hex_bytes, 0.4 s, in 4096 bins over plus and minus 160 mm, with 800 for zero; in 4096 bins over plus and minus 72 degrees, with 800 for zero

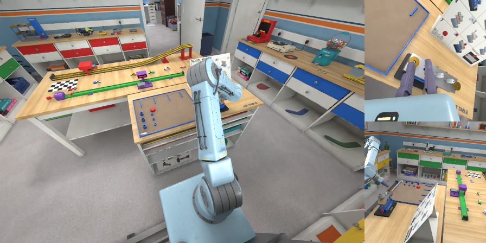R 213 512 718, -41 56 72, 43 -58 69, 21. Base. Camera 695, 0 75 66, 100 0 0

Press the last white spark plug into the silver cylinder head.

AFB4A28AA9147F83F6B5F800800800
